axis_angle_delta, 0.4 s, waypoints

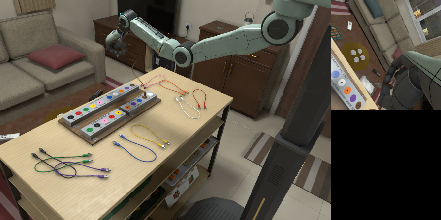R 874 38 309, 2 -38 -93, 97 23 -8, 0, tips 23 41 129, 27 66 131, 8 54 75, -13 52 67. Base. Camera -179 964 931, 49 -65 -58, -76 -64 9

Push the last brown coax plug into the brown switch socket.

position: 3.5 -5.5 -0.7; rotation: -0.90 -0.26 -0.35 9.9; thumb: 0.1 1.2 -0.6; index: 0.0 -1.1 -0.6; middle: 0.0 0.0 0.0; ring: 0.0 0.0 0.0
base: 0.0 0.0 0.0
